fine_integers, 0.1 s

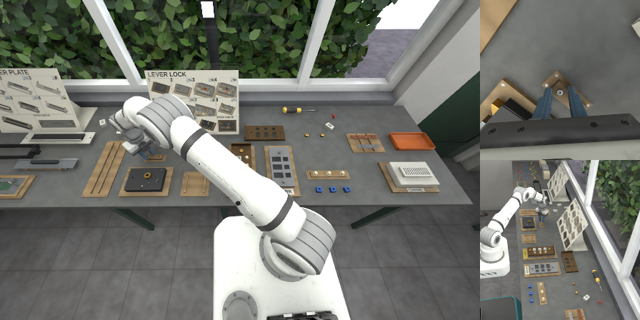R 507 538 30, 1 1 -100, 73 -69 0, 25. Base. Camera -7 145 742, 54 -4 -84, -7 -100 0
50727,53751,3017,-28785,-12400,-209,2530,0,0,0

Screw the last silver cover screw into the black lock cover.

50744,53756,2990,-28782,-12398,-212,30,-2,0,1
